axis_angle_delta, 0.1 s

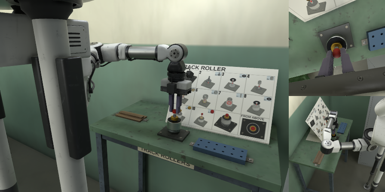R 604 -163 112, 1 0 -100, -8 -100 0, 18. Base. Camera -85 -439 387, 82 50 -29, 52 -85 0

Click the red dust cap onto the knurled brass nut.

position: 0.0 0.0 0.0; rotation: -0.97 0.00 -0.25 0.1; gripper: 0.8
base: 0.0 0.0 0.0
